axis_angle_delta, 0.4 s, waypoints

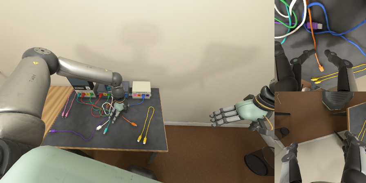R 425 -331 275, 0 0 -100, 0 100 0, 126, tips 0 -75 145, 23 74 147, 0 74 147, -23 74 147. L 479 215 37, -3 -5 -100, 80 -59 1, 23, tips 0 21 145, 23 -101 130, 0 -20 147, -23 -99 132. Base. Camera 132 19 704, 64 17 -75, 25 -97 0

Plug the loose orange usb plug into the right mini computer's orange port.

right position: -0.1 -0.1 0.0; rotation: -0.37 -0.92 -0.11 0.1; index: 0.0 0.0 0.0; middle: 0.0 0.0 0.0; ring: 0.0 0.0 0.0
left position: -2.4 -5.0 5.0; rotation: -0.22 0.13 0.97 5.4; gripper: 2.3; thumb: 0.0 0.0 0.0; index: 0.0 -0.1 -0.1; middle: 0.0 0.0 0.0; ring: 0.0 -0.3 -0.3
base: 0.0 0.0 0.0
